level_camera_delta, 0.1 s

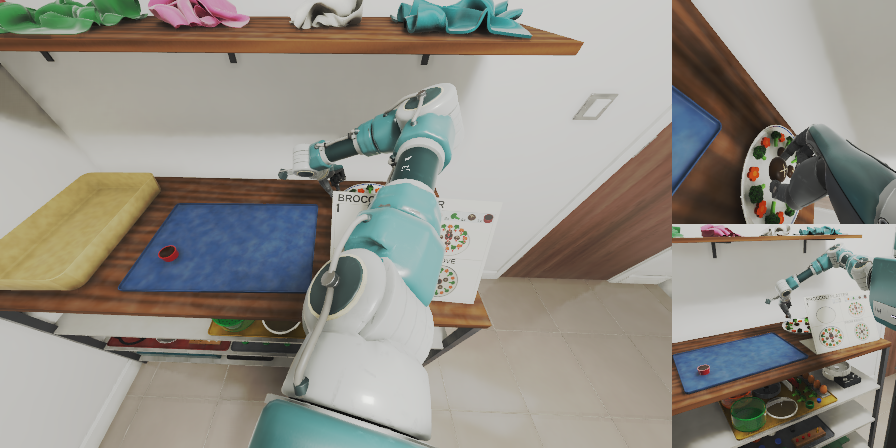R 1 519 615, 40 91 -7, 17 0 99, 19, tips 15 24 124, 15 70 125, 7 45 63, -10 43 56, -22 42 51. Base. Head -76 48. Camera 641, 0 75 67, 100 0 0

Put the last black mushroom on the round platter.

R539503514500532499486t500509498i501491498m500501499r500500500l501500501 B500500500
